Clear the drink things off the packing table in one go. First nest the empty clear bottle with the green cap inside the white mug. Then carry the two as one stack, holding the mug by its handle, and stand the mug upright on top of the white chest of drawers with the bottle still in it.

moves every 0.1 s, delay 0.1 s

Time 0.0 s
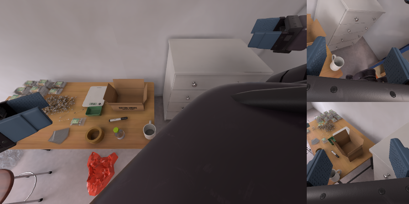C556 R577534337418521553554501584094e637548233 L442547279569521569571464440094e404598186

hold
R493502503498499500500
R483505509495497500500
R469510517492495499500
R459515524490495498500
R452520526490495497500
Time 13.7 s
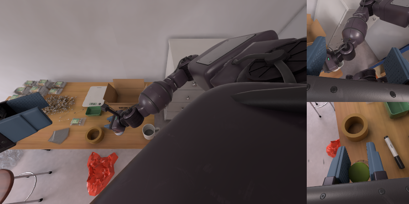C556 R444625301418557507509500600029e547575350 L442547279569521569571464440094e403598186

R548487501500494500500
R549493502500494500500
R546497502500495500500
R538499502500496500500
R530500501500497500500
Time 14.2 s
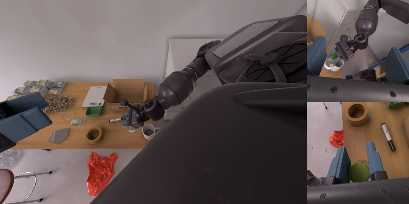C556 R466618302418557500499500600029e567563354 L442547279569521569571464440094e403598186

R517500501
R507500500
hold
hold
hold
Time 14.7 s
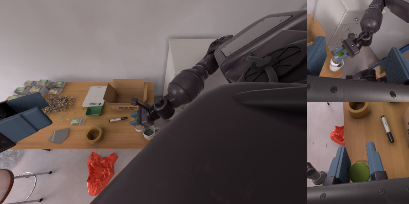C556 R474618302418557497497500600029e575559354 L442547279569521569571464440094e403598186

R512501501
R524502501500499500500
R530504501
R525507500
R516514501
R508518501500499500500
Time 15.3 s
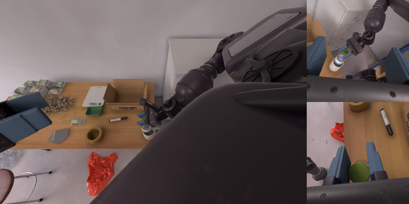C556 R484620302418557497496500600029e584555352 L442547279569521569571464440094e403598186

R503522500
R501526500
R500533500
R500538501
R500537500
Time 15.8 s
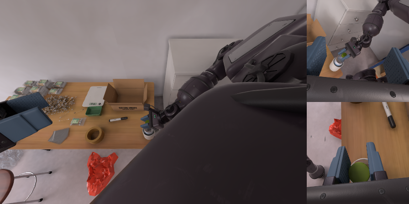C556 R486632302418557496495500600029e586562348 L442547279569521569571464440094e403598186

R500532500
R500525500
R500518500
R501509500
hold
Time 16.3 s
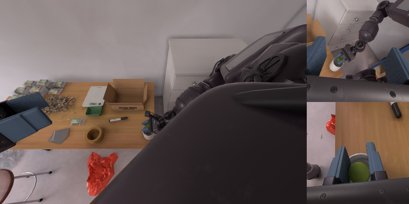C556 R486647302418557496495500600029e586572342 L442547279569521569571464440094e403598186

hold
hold
R500500500500500500519
hold
hold
hold
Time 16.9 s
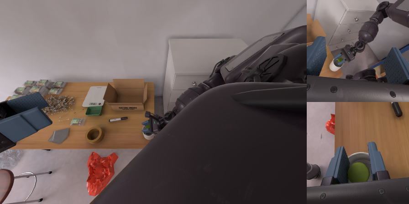C556 R487647302418557496495500600040e586573342 L442547279569521569571464440094e403598186

hold
hold
R506499501
R519498501500500499500
R532497502500499498500
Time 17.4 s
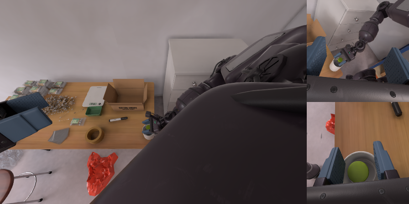C556 R488647302418557496495499600048e587572341 L442547279569521569571464440094e403598186

R540498502500499498500
R539502502500498498500e526480495
R534509502500498498500
R522509503500499498500
R511506501
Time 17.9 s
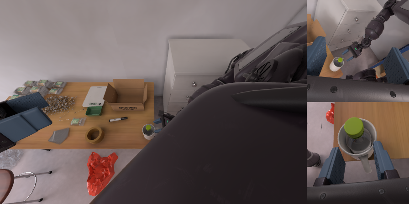C556 R506649303420560494492500600048e599564339 L442547279569521569571464440094e403598186

hold
hold
R500513500
R501526499500500500490
R502536498
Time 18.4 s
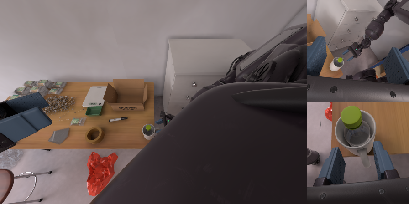C556 R507652304421561494492500600048e600565338 L442547279569521569571464440094e403598186

R501535499
R500530500
R500523500
R500513500
hold
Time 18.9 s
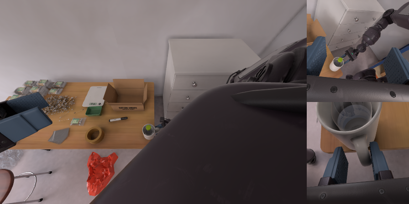C556 R507667303421561494492500600038e601577328 L442547279569521569571464440094e403598186

hold
R500500500500500500462
hold
hold
hold
hold
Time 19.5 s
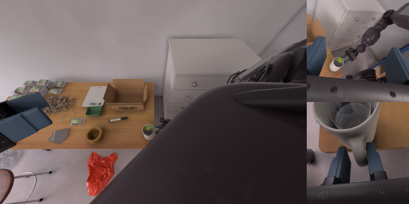C556 R507667303421561494492500600021e601578328 L442547279569521569571464440094e403598186

hold
hold
hold
R500491500
R500481500
R499467500
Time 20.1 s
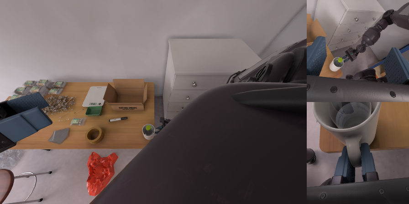C556 R508667303421561494492500600014e601577328 L442547279569521569571464440094e403598186

R499458500
R498455504
R496456510500501501500
R494455521500506501500
R492452530500512501500
